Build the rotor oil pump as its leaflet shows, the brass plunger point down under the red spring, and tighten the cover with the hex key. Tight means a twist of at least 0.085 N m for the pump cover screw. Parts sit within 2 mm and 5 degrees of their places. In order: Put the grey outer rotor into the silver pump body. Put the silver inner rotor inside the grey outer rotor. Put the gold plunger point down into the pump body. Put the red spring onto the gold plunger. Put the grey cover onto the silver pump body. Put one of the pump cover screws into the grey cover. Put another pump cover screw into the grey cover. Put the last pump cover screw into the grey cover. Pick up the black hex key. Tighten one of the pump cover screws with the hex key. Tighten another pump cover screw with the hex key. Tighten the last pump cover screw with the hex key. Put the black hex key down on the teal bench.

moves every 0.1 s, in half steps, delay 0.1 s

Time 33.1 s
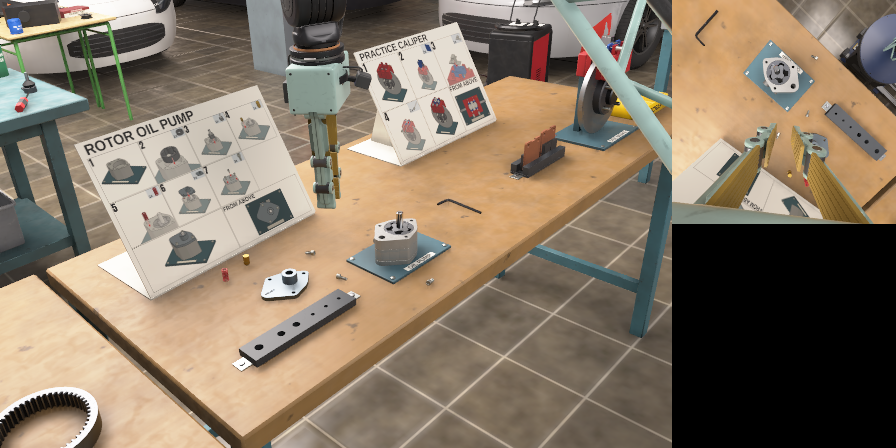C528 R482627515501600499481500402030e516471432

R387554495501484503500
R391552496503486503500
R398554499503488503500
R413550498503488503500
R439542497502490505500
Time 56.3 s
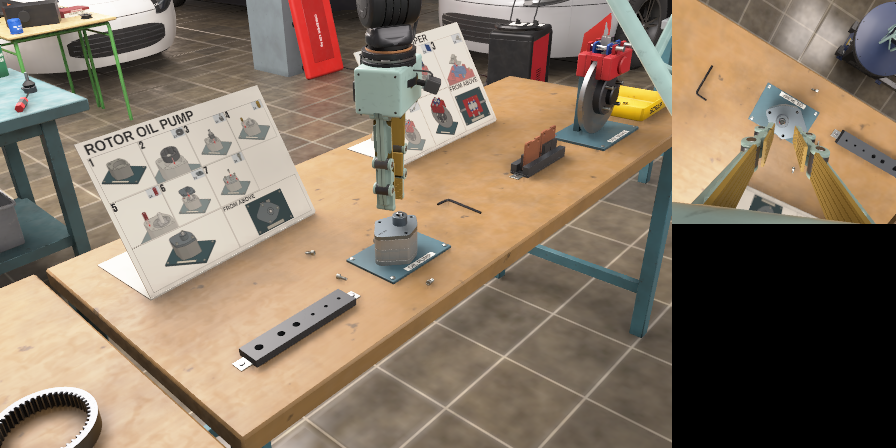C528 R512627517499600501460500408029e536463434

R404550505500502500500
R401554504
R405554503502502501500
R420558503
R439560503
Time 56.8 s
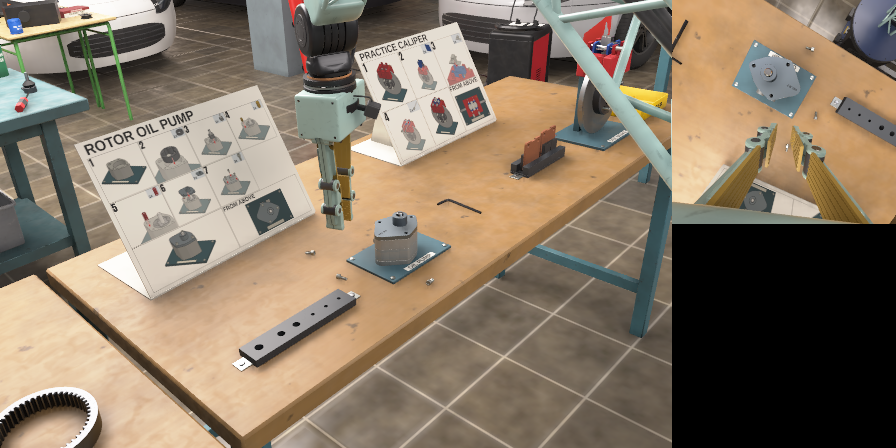C528 R487640518501600499458500409029e518478438

R464550504503502503500
R480534501
R494516500
hold
hold
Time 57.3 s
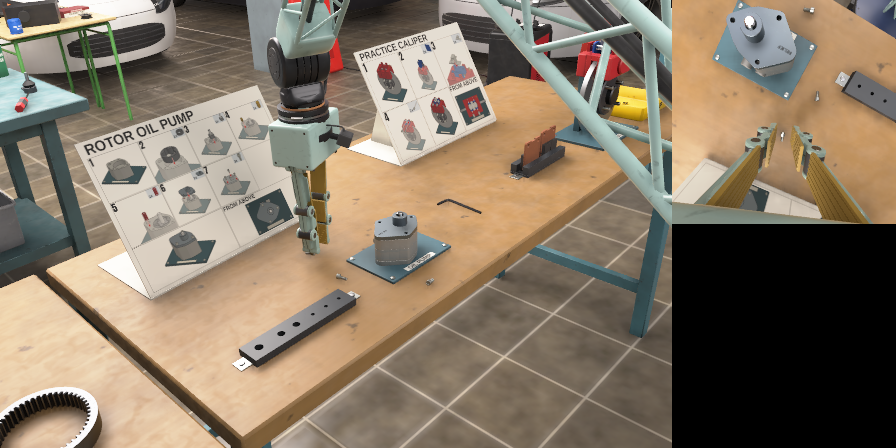C528 R480649519501600500457500410028e514484440

hold
hold
hold
hold
hold
R500510500
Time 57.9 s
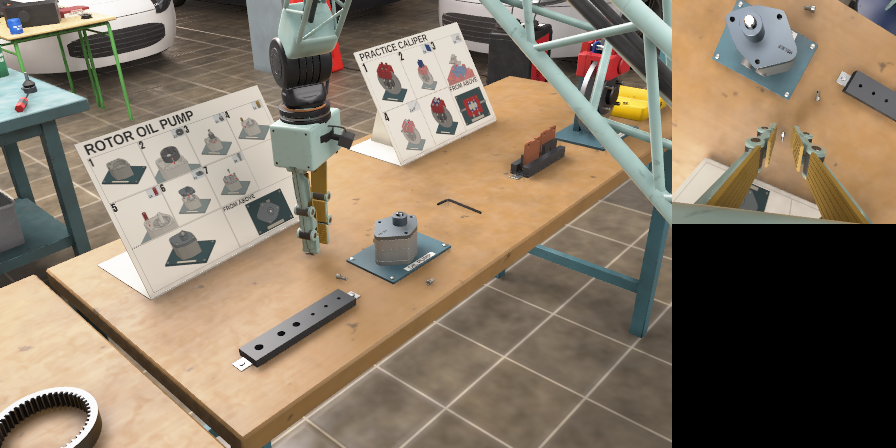C528 R480649519500600500457500410028e515484440

R503520499
R502526501
R500520500
R500512500500498500500
hold
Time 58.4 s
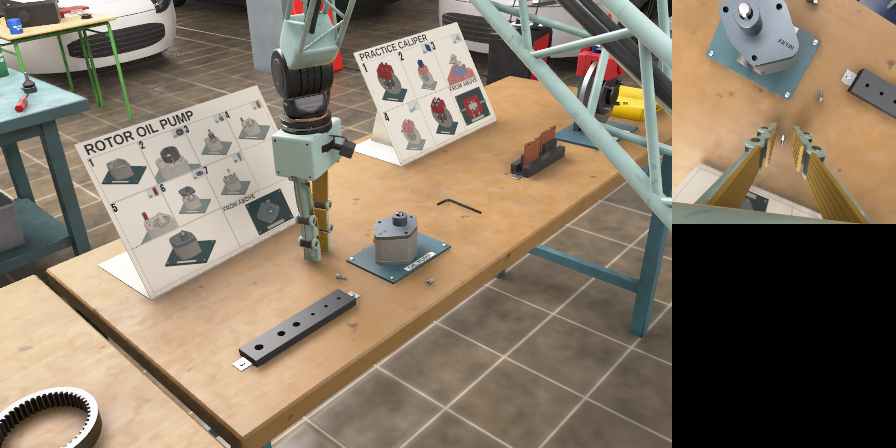C528 R480655519500600500458500409029e514487442

hold
R500500500500500500472
hold
hold
hold
hold
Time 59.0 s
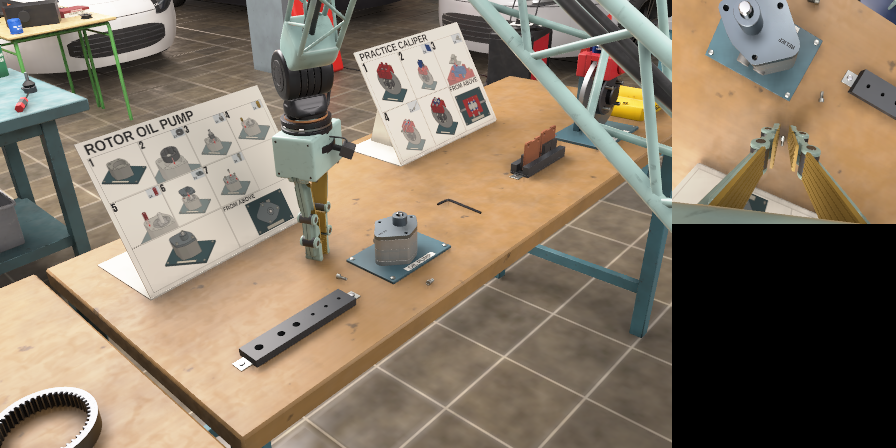C528 R480654519500600500458500409009e514487442

hold
hold
hold
R504486501497496497500
R510470502493492489500
R520464503489484479500
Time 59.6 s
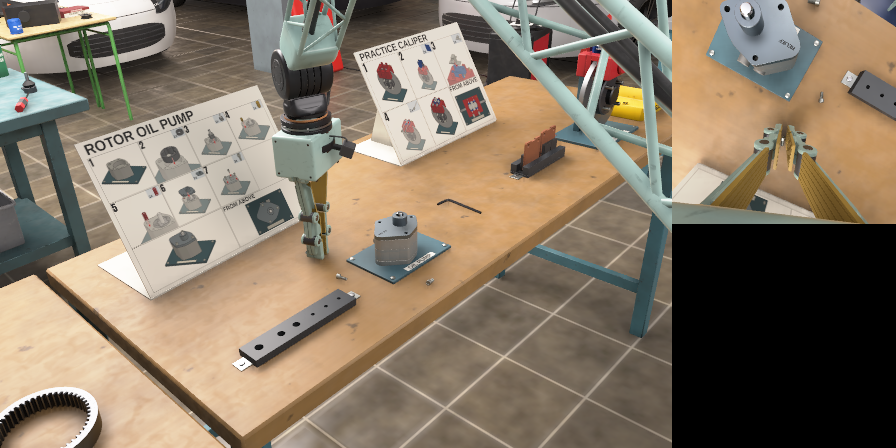C528 R481652519502600499460499408009e514487442

R528470506485476467500
R534472506482472457500
R536468507483470449500
R537466505487470442500
R535466504491470439500
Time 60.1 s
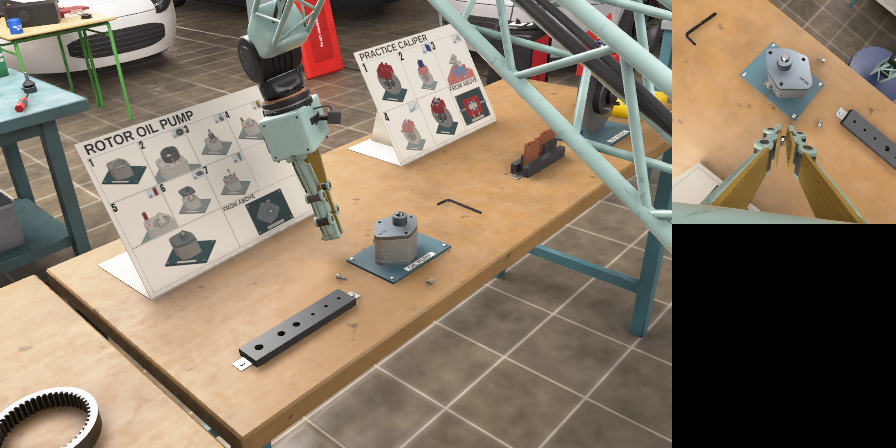C528 R489643521534593489482495402009e503499443

R534468500493470438500
R532470499498472437500
R531472497503472435500
R530472494505472434500
R531474492509474435500
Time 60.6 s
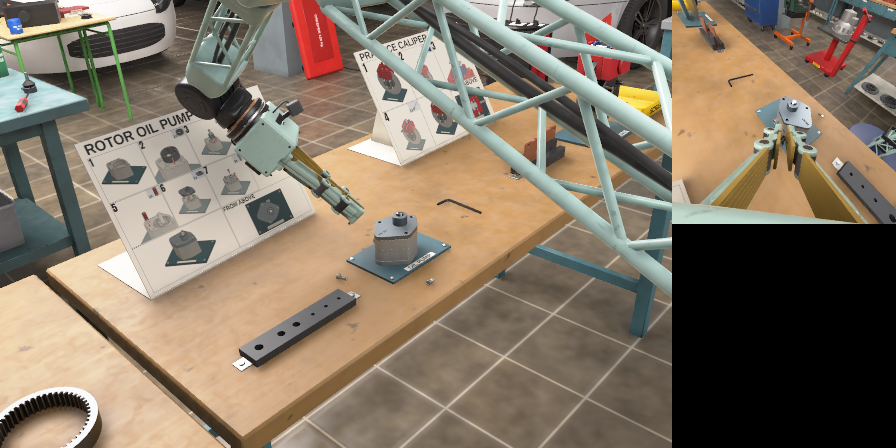C528 R500634520580559502507495400009e485515439

R529478491512476438500
R525492490514478445500
R518508492514482456500
R513518494510488472500
R507520498506494485500
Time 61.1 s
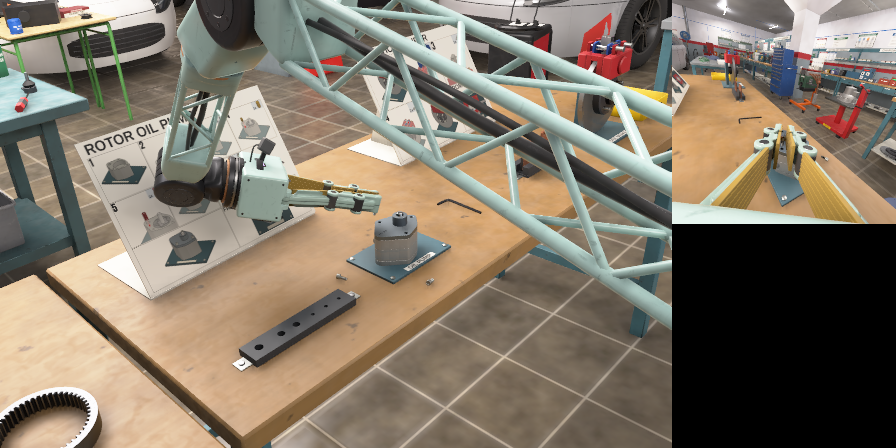C528 R506633518595523521522499402009e475529436

R503514499502498494500
R503506499501500498500
hold
hold
hold
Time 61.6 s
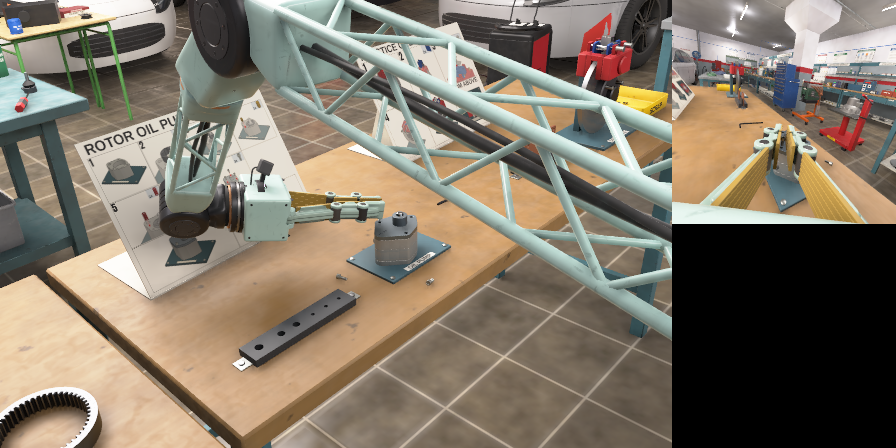C528 R507635518596518523524500403009e474532436

hold
hold
R500502500
R500506500
R500510500
R500512500
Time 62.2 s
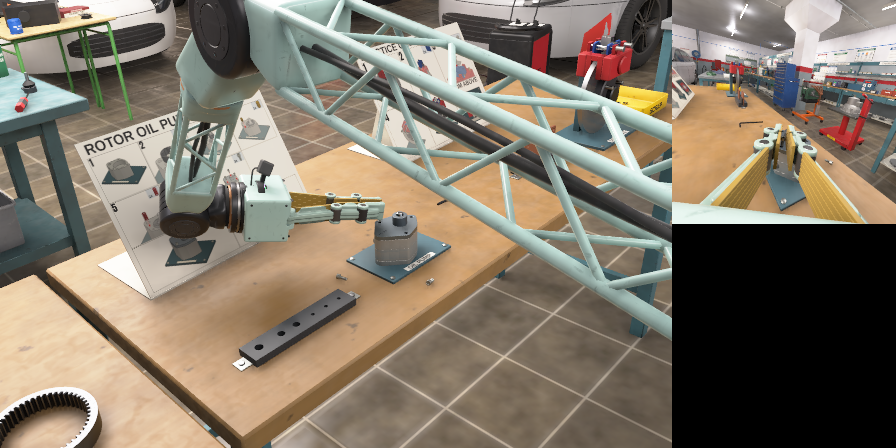C528 R507636518596518523523500403009e474533436

R499510502
R499510502
R500506500
hold
hold
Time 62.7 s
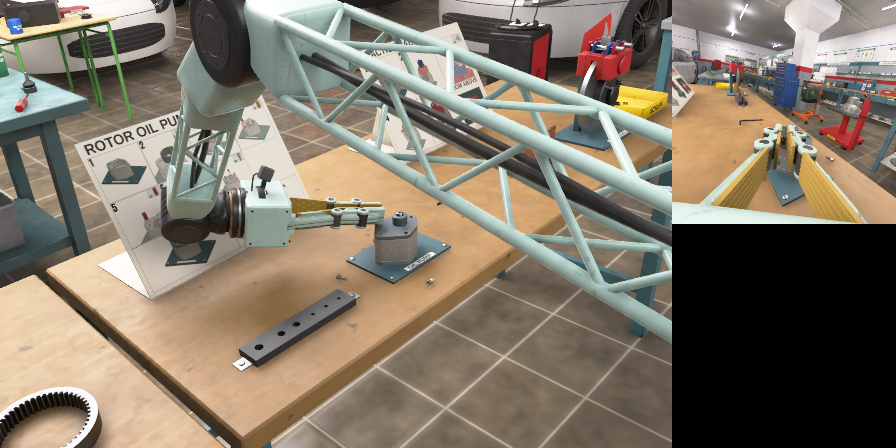C528 R507638518596518523524500403009e474535437

hold
R500500500500500500511
hold
hold
hold
hold
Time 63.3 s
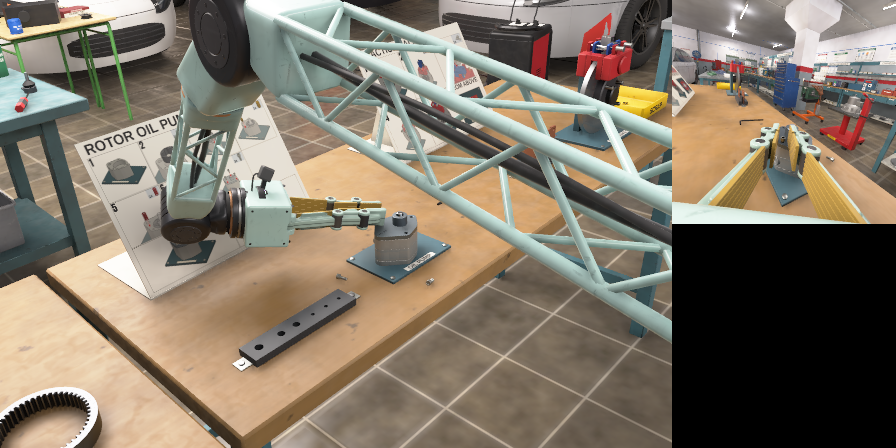C528 R506638518596518523524500403020e474534436

hold
R501486498501502503500
R501468496502504505508
R505446491505508515500
R509438488508514524500
R513454483512522532500
